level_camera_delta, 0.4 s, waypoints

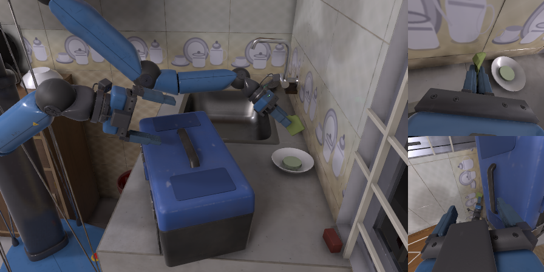R -96 346 632, 90 37 24, -36 93 -9, 94. L 286 529 958, 73 56 -39, -44 -5 -90, 8. Camera 616, 0 52 85, 100 0 0

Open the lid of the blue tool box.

R500501500499500500500 L500467500500501500498
